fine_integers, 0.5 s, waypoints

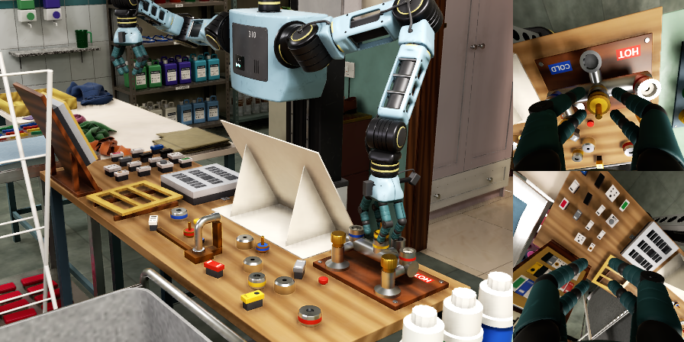R 320 -400 355, 0 0 -100, -71 71 0, 27, tips 19 -22 131, 19 22 131, -19 22 131, -19 -22 131. L 104 567 110, 0 0 -100, 11 99 0, 35, tips 18 25 131, 19 -25 131, -19 -26 131, -19 25 131. Base. Camera 1011 1592 684, -47 -83 -31, -87 50 -1
32022,-39961,35516,12047,-28986,-42,2724,1858,-2173,13122,1857,2171,13133,-1857,2174,13132,-1857,-2175,13132,10439,56664,10978,1773,31348,56,3458,1835,2535,13095,1857,-2543,13093,-1857,-2551,13115,-1857,2532,13105,0,0,0

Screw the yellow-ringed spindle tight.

32036,-39950,35521,12042,-28972,-50,2727,1858,-2187,13126,1857,2166,13138,-1857,2166,13138,-1857,-2167,13138,10505,56651,11036,-17798,25841,-35,2648,1835,2185,13045,1857,-2093,13043,-1857,-2051,13065,-1857,2082,13055,-20,-10,0
